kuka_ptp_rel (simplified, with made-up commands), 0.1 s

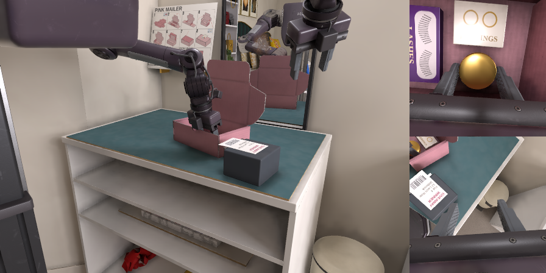R joints 77 76 -73 124 -61 -9 75, 497 -220 292, 48 30 -82, 80 -54 26, 60. L joints 51 31 -78 87 -63 -44 -50, 495 100 26, 27 0 -96, 0 -100 0, 56. Torso joints 817. Base. Camera -113 -519 343, 65 69 -32, 73 -69 1

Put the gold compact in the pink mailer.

R: PTP_REL {A1 -0.02, A2 -2.55, A3 -0.18, A4 -0.86, A5 -0.75, A6 -0.97, A7 0.14}
L: PTP_REL {A1 0.04, A2 -0.09, A3 0.02, A4 -0.16, A5 -0.06, A6 0.05, A7 -0.02}
L: GRIP(53.7)
